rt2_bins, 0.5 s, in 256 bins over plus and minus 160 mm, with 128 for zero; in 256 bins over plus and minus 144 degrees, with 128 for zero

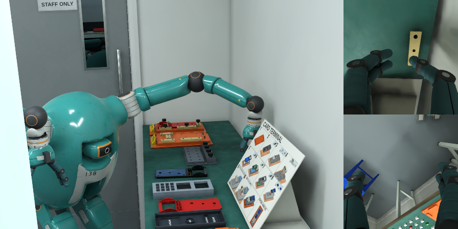R 326 -368 171, 0 1 -100, 0 100 1, 126, tips 0 -75 146, 12 74 147, -12 74 147. L 568 483 67, -3 -3 -100, 76 65 -5, 29, tips 0 24 145, 12 -23 147, -12 -23 146. Base. Camera 1442 -1038 720, -63 73 -25, 76 65 -4

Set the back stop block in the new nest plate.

0 128 128 128 128 128 128 0 128 128 128 128 128 128 128 128 128 137 131 114 128 128 129 196 128 128 128 128 128 128 128 128 128 128 128 128
